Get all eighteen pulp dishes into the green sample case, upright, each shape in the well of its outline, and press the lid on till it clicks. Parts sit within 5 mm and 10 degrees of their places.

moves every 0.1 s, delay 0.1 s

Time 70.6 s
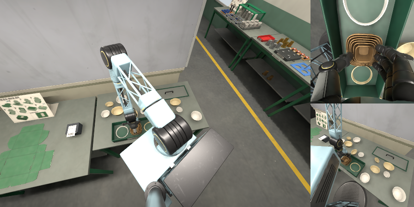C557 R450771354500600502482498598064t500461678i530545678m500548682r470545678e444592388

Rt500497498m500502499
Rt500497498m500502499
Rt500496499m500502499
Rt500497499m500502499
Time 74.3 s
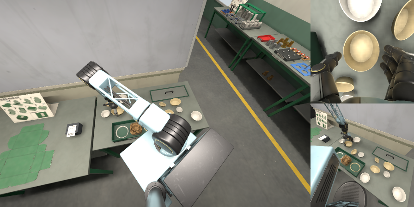C557 R393778409500600501480499598120t500427676i530569678m500570678r470569678e417604363

R500506500t500503500i500494500m500495500r500494500
Rt500503499i500494500m500495500r500494500
Rt500504499i500494500m500495500r500494500
Rt500504499i500494500m500494500r500494500
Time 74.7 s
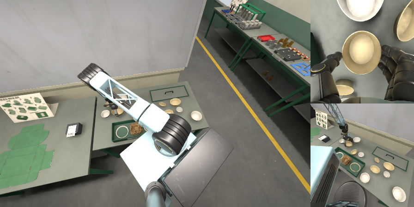C557 R392780409500600502480498598112t500430676i530562678m500565678r470562678e417607363

Rt500499500i500494500m500499500r500494500
Ri500499500r500494500
Rt500504501i500499501m500498501r500499501
Rt500509501i500499500m500497500
Rt500512501i500497500m500496500r500499500
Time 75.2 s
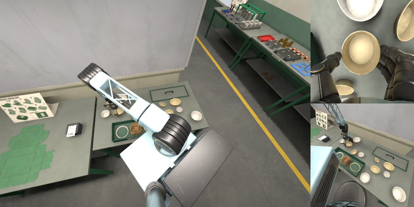C557 R392780409500600502480498598112t500428675i530558678m500563678r470557678e417606363

Rt500509501i500496500m500496500r500497500
Rt500508501i500494501m500494501r500495500
Ri500494500
hold
Ri500496500m500495500
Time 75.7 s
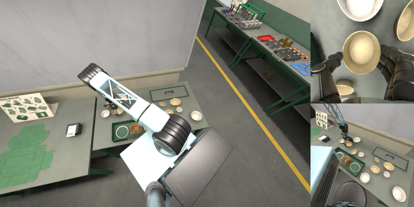C557 R392780409500600502480498598107t500432676i530557678m500562678r470557678e417606363

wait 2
R500489500
R501476500e500479495
R502462500e501465491
R506455497
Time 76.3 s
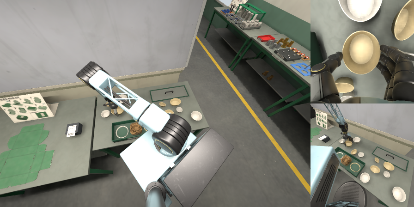C557 R393776409500600502480498598106t500432676i530557678m500561678r470557678e417602362

R517455491
R531462485
R544477480
R550490477
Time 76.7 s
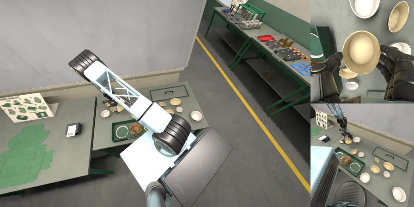C557 R399759406499600502480497598106t500432676i530557678m500561678r470557678e421584361

R553499475
R553500476
R553500476499501500500
R553500475
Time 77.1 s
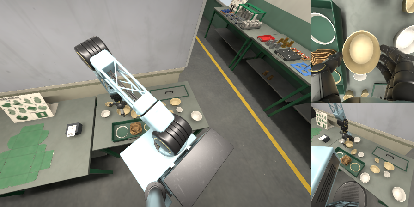C557 R420756396499600503480497598106t500432676i530557678m500561678r470557678e432574369

R553500476
R553500476
R553500475
R553500475
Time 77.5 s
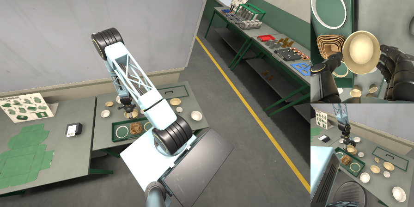C557 R441756386499600502481498598106t500432676i530557678m500561678r470557678e448571381

R553500475
R552500476
R552500475
R552501475499501500500
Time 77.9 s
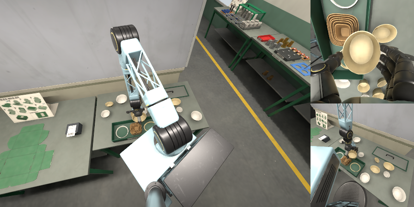C557 R463756375499600502481498598106t500432676i530557678m500561678r470557678e465572393

R550504477
R545509480e541522523
R532515485e529527519
R519518491e517527514
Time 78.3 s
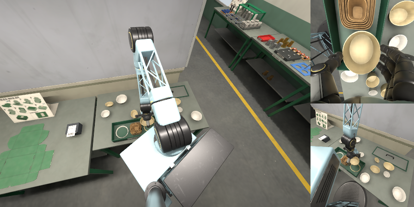C557 R482757366499600501481498598106t500432676i530557678m500561678r470557678e482579403

R508513496e506517507
Re501507502
hold
hold
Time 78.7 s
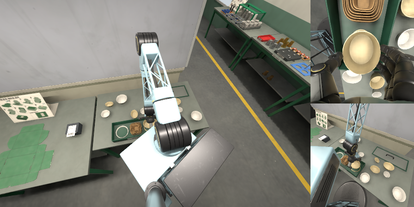C557 R488763363499600501482499598106t500432676i530557678m500561678r470557678e487586407

hold
R500514499500500499500
R500528498
R499534498
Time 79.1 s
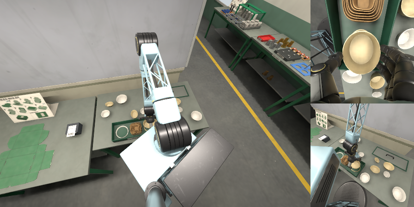C557 R488764363500600501482499598106t500432676i530557678m500561678r470557678e486588407

R499530499
R500522499
R501514499
R500506500
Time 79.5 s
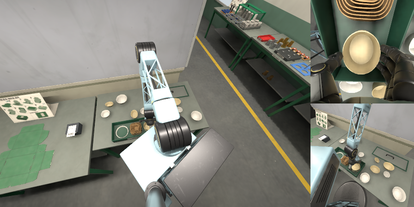C557 R487777362500600501481499598106t500432676i530557678m500561678r470557678e484602410

R500502500
hold
hold
Rt500495499i500505500m500505500r500505500
Rt500494499
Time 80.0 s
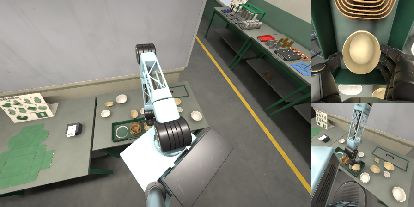C557 R488778363500600501481499598106t500432676i530557678m500561678r470557678e485604410

Rt500494499
Ri500504500m500503500r500504500
Rt500499500m500501500r500503500
Rt500500501r500503500
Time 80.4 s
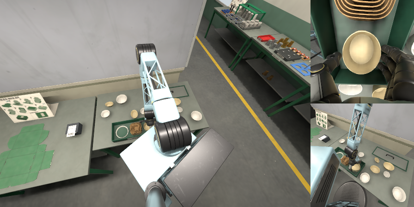C557 R488778363500600501481499598117t500427675i530563678m500566678r470562678e485604410

hold
Ri500501500
Rt500499500
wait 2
R500490500
R500480500
R500477500
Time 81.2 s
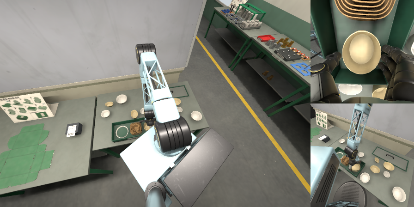C557 R488777362500600501481499598117t500426676i530564678m500567678r470564678e485602410

R500483499t500501500
R500491500
hold
hold
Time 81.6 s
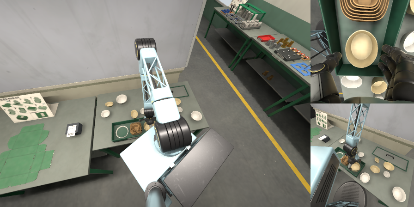C557 R487770363500600501481499598117t500426676i530564678m500567678r470564678e485594408

hold
R505489504t500505500i500502500r500502500
R511479510
R521479522
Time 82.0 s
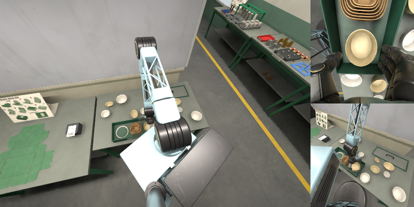C557 R489767364500600501482499598115t500428676i530565678m500567678r470565678e486593408

R530487531
R537495538
R539498541500499500500
R540500540
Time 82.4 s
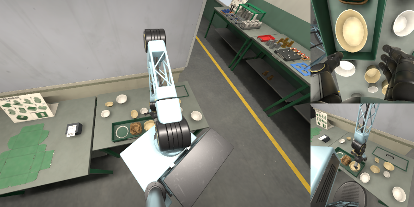C557 R501763376500600501481499598112t500431676i530566678m500567678r470566678e498582408

R539499541
R539500541
R539500541500499500500
R539500540
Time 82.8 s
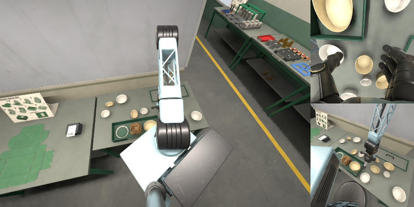C557 R517763393500600501480499598112t500431676i530566678m500567678r470566678e515578408

R540499540
R540499540
R539499540501500500500
R539500541501499500500
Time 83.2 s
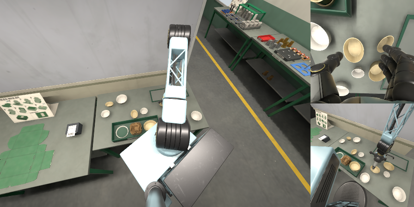C557 R533762409500600501479499598112t500431676i530566678m500567678r470566678e530577407

R539500540
R539500540
R538500540
R536504538501499500500
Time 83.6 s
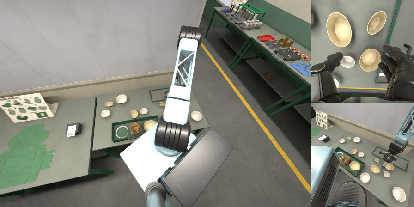C557 R549763426500600501478499598112t500431676i530566678m500567678r470566678e545579405

R533509533
R524514524
R514516515
R505512506
